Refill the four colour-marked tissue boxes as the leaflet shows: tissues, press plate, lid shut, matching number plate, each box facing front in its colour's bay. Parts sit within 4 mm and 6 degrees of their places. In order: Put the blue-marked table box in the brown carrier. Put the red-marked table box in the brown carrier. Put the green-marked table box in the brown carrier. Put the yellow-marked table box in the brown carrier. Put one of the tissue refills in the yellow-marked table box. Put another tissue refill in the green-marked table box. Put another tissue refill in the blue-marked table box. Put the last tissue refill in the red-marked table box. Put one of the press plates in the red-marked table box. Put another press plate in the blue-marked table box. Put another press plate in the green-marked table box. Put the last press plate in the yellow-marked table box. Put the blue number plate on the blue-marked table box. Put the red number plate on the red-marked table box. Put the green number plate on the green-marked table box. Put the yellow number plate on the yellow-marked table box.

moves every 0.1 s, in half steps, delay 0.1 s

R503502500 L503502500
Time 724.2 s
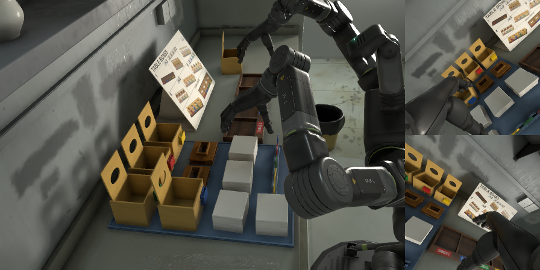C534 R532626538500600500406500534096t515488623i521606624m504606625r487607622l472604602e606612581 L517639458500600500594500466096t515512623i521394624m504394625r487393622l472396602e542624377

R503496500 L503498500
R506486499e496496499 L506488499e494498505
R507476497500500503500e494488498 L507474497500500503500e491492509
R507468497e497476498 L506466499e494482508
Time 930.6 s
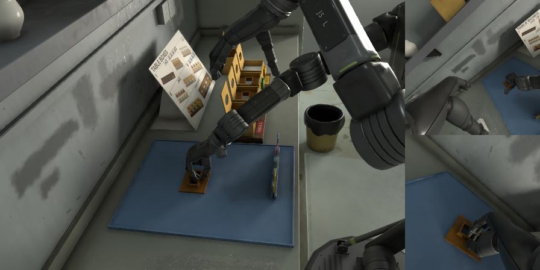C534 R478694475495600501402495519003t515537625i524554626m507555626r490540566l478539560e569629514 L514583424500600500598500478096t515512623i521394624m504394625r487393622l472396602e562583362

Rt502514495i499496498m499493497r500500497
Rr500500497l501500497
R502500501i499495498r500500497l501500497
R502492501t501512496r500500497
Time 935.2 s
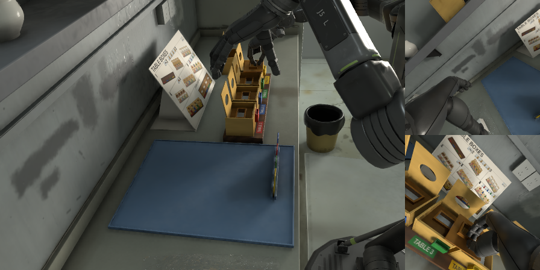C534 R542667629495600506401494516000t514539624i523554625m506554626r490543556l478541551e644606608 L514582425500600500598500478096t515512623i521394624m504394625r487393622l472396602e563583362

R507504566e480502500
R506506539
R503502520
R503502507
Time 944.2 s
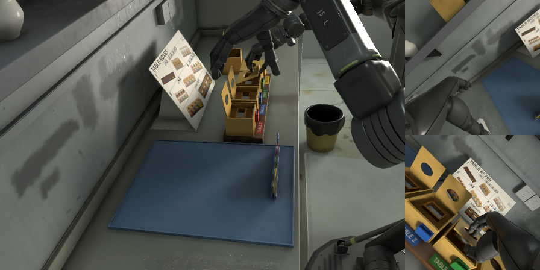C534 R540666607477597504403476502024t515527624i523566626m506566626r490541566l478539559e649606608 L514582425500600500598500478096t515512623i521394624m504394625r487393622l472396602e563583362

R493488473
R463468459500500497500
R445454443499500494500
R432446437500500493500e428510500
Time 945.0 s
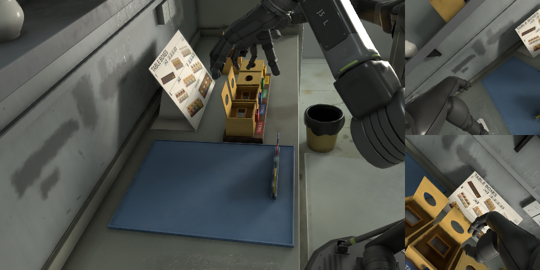C534 R522651586484599503401484502024t515527624i523566626m506566626r490541566l478539559e632608607 L514582425500600500598500478096t515512623i521394624m504394625r487393622l472396602e563583362

R432500461498500486500
R459524478499500492500
R491536491
R531530495501500506500
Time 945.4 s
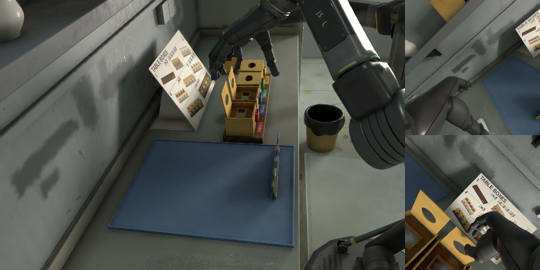C534 R510652578493600501400493502024t515527624i523566626m506566626r490541566l478539559e613609602 L513583424500600500598500478096t515512623i521394624m504394625r487393622l472396602e563583362

R557518489502500511500
R571520487503500512500
R572530485503500512500
R567544486502500514500
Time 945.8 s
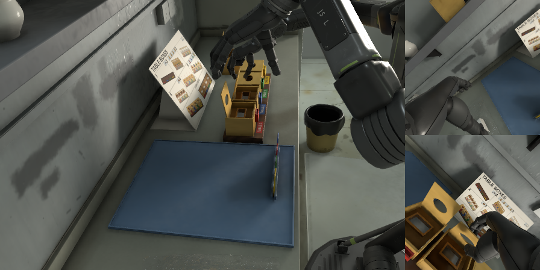C534 R522657576486599503401486502024t515527624i523566626m506566626r490541566l478539559e623611605 L514582424500600500598500478096t515512623i521394624m504394625r487393622l472396602e563583362

R555550488502498514500
R554546487502498511500
R548532488501500508500
R523508482
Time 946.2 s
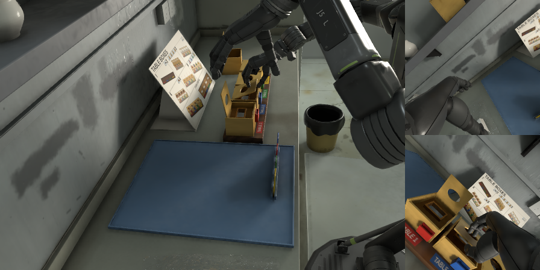C534 R534666574476597505403476501024t515527624i523566626m506566626r490541566l478539559e637612607 L514582425500600500598500478096t515512623i521394624m504394625r487393622l472396602e563583362

R491486474
R462466460500500497500
R443452449499500494500e422502488
R430446443499500492500e402496482
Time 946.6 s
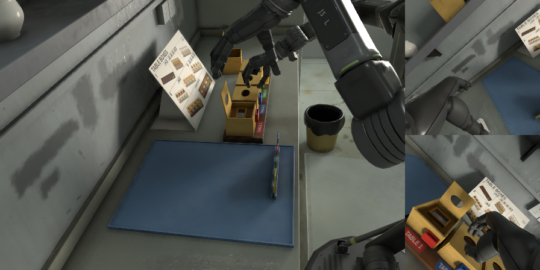C534 R531662567476597504403476501024t515527624i523566626m506566626r490541566l478539559e635613607 L514582425500600500598500478096t515512623i521394624m504394625r487393622l472396602e563583362

R425444439499500492500
R424450441498500489500
R423456442497500488500
R427478448498500486500
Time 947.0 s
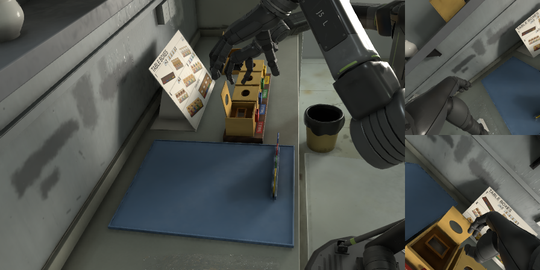C534 R514650554484599503401484502024t515527624i523566626m506566626r490541566l478539559e613613601 L514582424500600500598500478096t515512623i521394624m504394625r487393622l472396602e562583362

R437502455498500486500
R464526472499500492500
R494540488
R529532494501500506500
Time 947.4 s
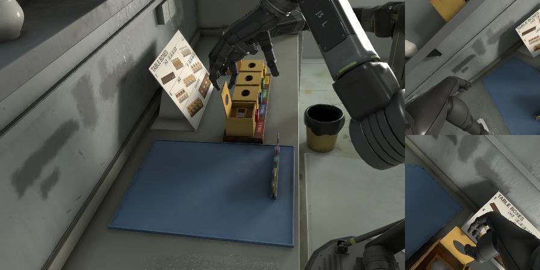C534 R503652546493600502400493502024t515527624i523566626m506566626r490541566l478539559e596613591 L513583424500600500598500478096t515512623i521394624m504394625r487393622l472396602e563583362

R556520491500500510500
R570520489501500513500e551510529
R574530486503500512500e552510527
R567544486503500512500
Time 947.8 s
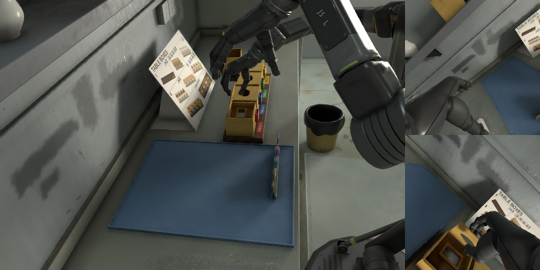C534 R515657544485599503401485502024t515527624i523566626m506566626r490541566l478539559e603616595 L514582424500600500597500478096t515512623i521394624m504394625r487393622l472396602e563583362

R557552489503500512500
R551546490502500511500
R546534491501500508500
R533518494
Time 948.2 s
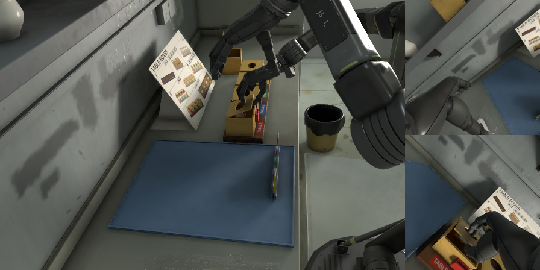C534 R526667541476597505403476501024t515527624i523566626m506566626r490541566l478539559e613621599 L514582424500600500598500478096t515512623i521394624m504394625r487393622l472396602e563583362

R521508495
R510502497
R503502500500500500500
hold
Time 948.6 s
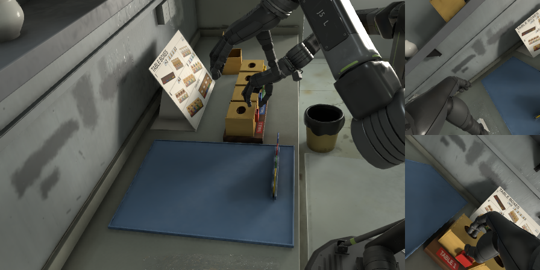C534 R530668541475597505403475501024t515527624i523566626m506566626r490541566l478539559e616623600 L514582424500600500598500478096t515512623i521394624m504394625r487393622l472396602e563583362

hold
hold
hold
R502502501
R503502502
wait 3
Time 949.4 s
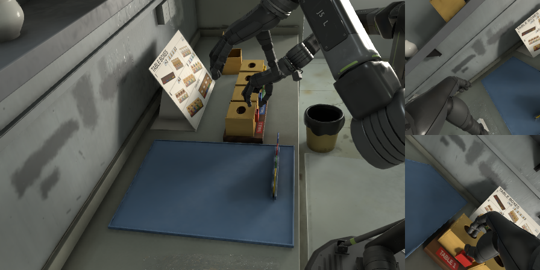C534 R530668541475597505403475501024t515527624i523566626m506566626r490541566l478539559e616623600 L514582424500600500598500478096t515512623i521394624m504394625r487393622l472396602e563583362

R507502483498502499500t500502500i500498500m500499500
R512502462498504496500t500505499i500497499m500497499r500500499l501501500
R520500438497508493500t500502500i500497500m500497500e451514475
R525500420497514490500t500501500m500499500
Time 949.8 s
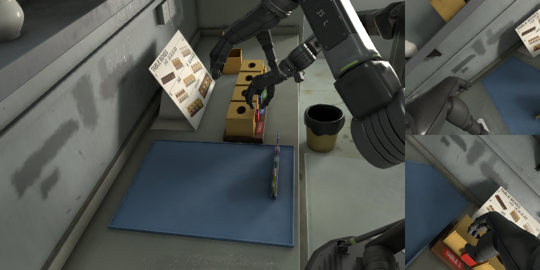C534 R532668536477597504403477504019t515530624i523564625m506564625r490541566l479539559e614624598 L514582424500600500598500478096t515512623i521394624m504394625r487393622l472396602e563583362

R528502409495514489500t501505499i500497499m500498499r500500499l500500499
R529506405495514489500t500499501i500499500m500499500r500500501l500500501
R529512408497512490500t500503499i500497499m500497499r500499500l500499500e427532430
R529514412497508493500t500499501i500501501m500500501r500500501l500500501
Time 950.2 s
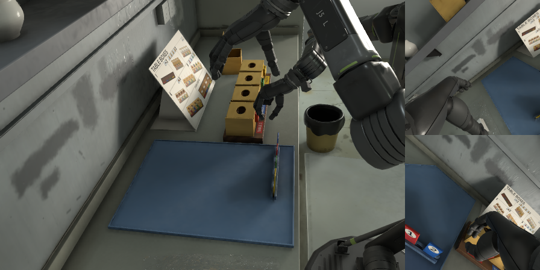C534 R539669516485599503402485515016t515531624i523562625m506562625r490541566l479539559e599631587 L514582424500600500598500478096t515512623i521394624m504394625r487393622l472396602e563583362

R523512433498506496500i500501500
R518512451498504496500
R511508471
R508506486498502499500
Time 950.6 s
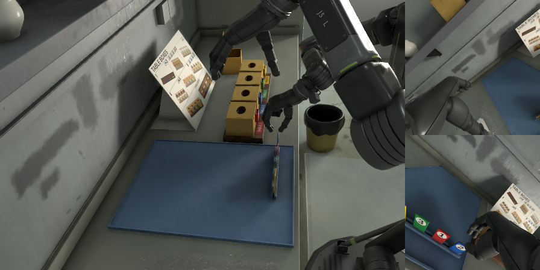C534 R543671502489599502402489519016t515531625i523562625m506562626r490541566l479539560e589637574 L514582424500600500598500478096t515512623i521394624m504394625r487393622l472396602e563583362

hold
R503502500500500500500
hold
hold
R504516508500498500500
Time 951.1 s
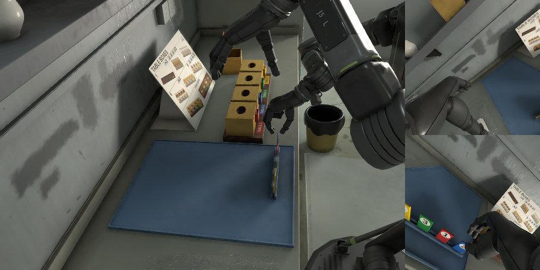C534 R544671501489599502403489520016t515531625i523562625m506562626r490541566l479539560e588638572 L514582424500600500598500478096t515512623i521394624m504394625r487393622l472396602e563583362

R505532513500496500500
R505540513
R504540508500498500500e511506508
R503530502
